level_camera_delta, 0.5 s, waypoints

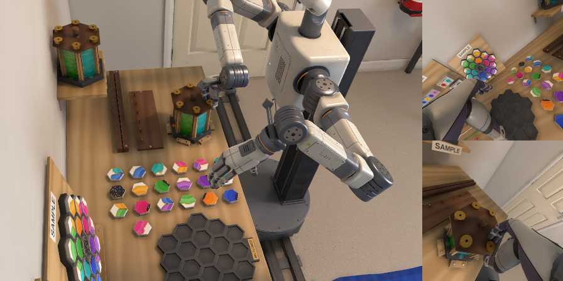R 108 1033 1119, 0 100 0, -40 0 92, 34, tips 15 22 124, 24 72 125, 6 72 125, -10 40 62, -21 39 57. L 155 889 688, 0 100 0, 98 0 21, 96, tips 15 12 123, 21 -106 124, 4 -106 125, -13 -107 122, -28 -104 102. Base. Camera 1197, 8 74 67, 99 -11 0

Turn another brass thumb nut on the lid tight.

R499490500500393500499t500500501i500500500m500500500r500500504l500500503 L500500500 B500500500
